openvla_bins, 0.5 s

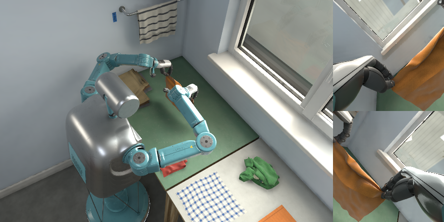R 141 -77 1514, 17 45 88, 68 -69 22, 0, tips 16 37 126, 23 50 126, 4 51 126. L 10 -228 1657, 21 49 84, -84 54 -11, 0, tips 15 -40 123, 21 -54 125, 4 -53 124. Base. Camera 2218, 3 -62 -78

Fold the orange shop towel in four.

131 125 121 130 129 126 0 128 128 128 128 128 128 128 128 128 127 127 121 129 128 125 0 128 128 128 128 128 128 128 128 128 128 128 128
